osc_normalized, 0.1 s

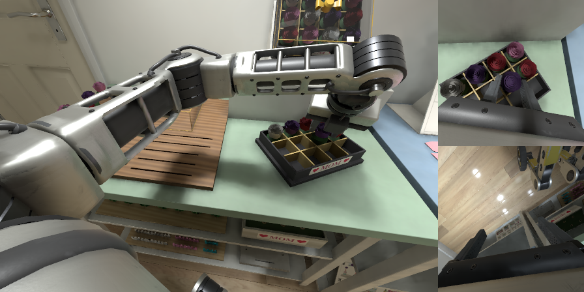R 221 -360 93, 0 0 -100, 0 100 0, 110. L 546 11 76, 50 6 -87, 12 -99 0, 39. Base. Head 32 42. Camera 110 44 343, 62 39 -68, 53 -85 0

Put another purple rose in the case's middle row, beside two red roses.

[0.000, 0.000, 0.000, 0.000, 0.000, 0.000, -1.00, 0.000, 0.001, -0.014, 0.000, 0.000, 0.000, 0.47, 0.000, 0.000, 0.000, 0.000, 0.000]
